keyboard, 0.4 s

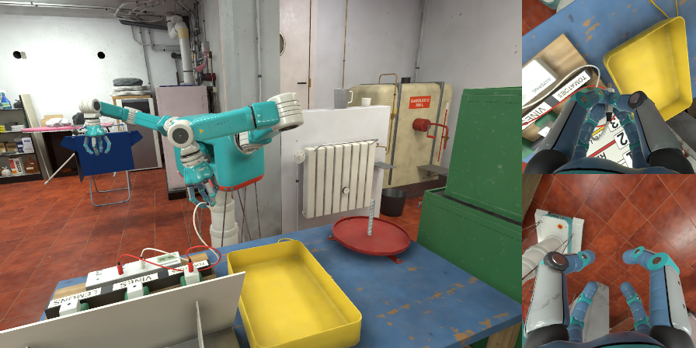R -787 280 1327, -1 100 0, -26 0 97, 48, tips 0 -31 123, 31 0 123, 0 30 123, -30 0 123. L -159 323 766, 26 97 5, 79 -24 57, 4, tips 0 3 121, 5 0 122, 0 -14 120, -15 0 120. Base. Camera 569, -1 30 95, 100 3 0

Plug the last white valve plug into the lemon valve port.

R> w1 L> a1 r1 x4 B 2 8 -11.4
